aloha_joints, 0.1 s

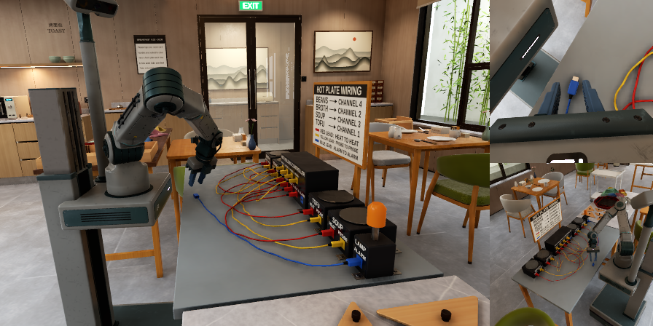R joints 58 60 80 143 -45 46 -72, 285 115 68, -33 36 -87, 75 66 -1, 35. Torso joints 493. Base. Camera 434 -1094 441, 4 97 -24, 100 -5 -3
[1.016, 1.039, 1.392, 2.503, -0.782, 0.809, -1.259, 0.32, 0.493, 0.000, 0.000, 0.000]

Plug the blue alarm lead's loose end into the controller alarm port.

[1.007, 1.041, 1.375, 2.504, -0.795, 0.798, -1.255, 0.32, 0.493, 0.000, 0.000, 0.000]
